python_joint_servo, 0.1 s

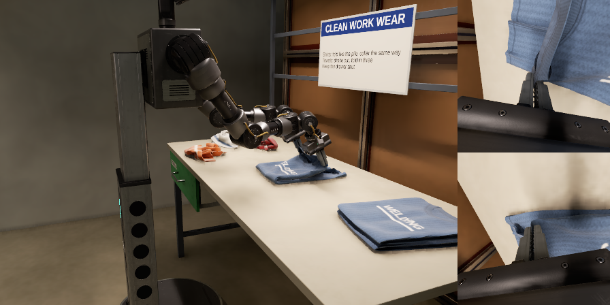R joints 33 -11 -13 67 35 -74 -108, 683 -144 902, 43 -1 -90, -90 2 -43, 4. L joints 37 -8 -18 59 3 -72 -79, 706 88 903, 43 -5 -90, -90 10 -43, 4. Torso joints 876. Base. Camera -238 -1445 1340, 33 91 -24, 94 -35 -1
right.servo_j([0.570, -0.187, -0.230, 1.169, 0.616, -1.283, -1.892])
right.gripper.move(0.004)
left.servo_j([0.653, -0.141, -0.317, 1.038, 0.060, -1.261, -1.386])
left.gripper.move(0.004)
torso.move(0.876)
base.move(0.000, 0.000, 0.000)

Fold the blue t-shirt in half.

right.servo_j([0.571, -0.188, -0.230, 1.165, 0.615, -1.281, -1.890])
right.gripper.move(0.000)
left.servo_j([0.657, -0.139, -0.326, 1.033, 0.064, -1.263, -1.384])
left.gripper.move(0.003)
